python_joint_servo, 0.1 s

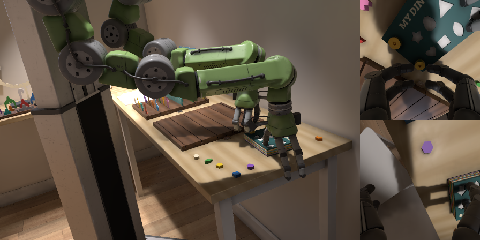R joints -23 8 48 32 149 106 57, 527 3 0, -1 5 -100, -38 92 5, 126, tips 19 -94 133, 18 94 133, -18 94 133, -18 -94 134. L joints -4 -36 83 43 40 -121 125, 401 179 19, -13 3 -99, -19 -98 0, 21, tips 18 19 130, 18 -18 130, -18 -18 131, -18 18 131. Torso joints 720. Base. Camera 593 -839 454, -36 87 -34, 93 33 -16
right.servo_j([-0.396, 0.140, 0.842, 0.556, 2.607, 1.851, 0.990])
right.gripper.move(0.126)
right.move_thumb(0.019, -0.094, 0.133)
right.move_index(0.018, 0.094, 0.133)
right.move_middle(-0.018, 0.094, 0.133)
right.move_ring(-0.018, -0.094, 0.134)
left.servo_j([-0.074, -0.627, 1.452, 0.749, 0.704, -2.110, 2.180])
left.gripper.move(0.021)
left.move_thumb(0.018, 0.019, 0.130)
left.move_index(0.018, -0.018, 0.130)
left.move_middle(-0.018, -0.018, 0.131)
left.move_ring(-0.018, 0.018, 0.131)
torso.move(0.720)
base.move(0.000, 0.000, 0.000)

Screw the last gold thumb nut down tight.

right.servo_j([-0.420, 0.149, 0.813, 0.544, 2.570, 1.822, 1.029])
right.move_index(0.018, 0.082, 0.141)
right.move_middle(-0.018, 0.088, 0.138)
right.move_ring(-0.018, -0.094, 0.133)
left.servo_j([-0.052, -0.629, 1.465, 0.717, 0.748, -2.073, 2.643])
torso.move(0.723)
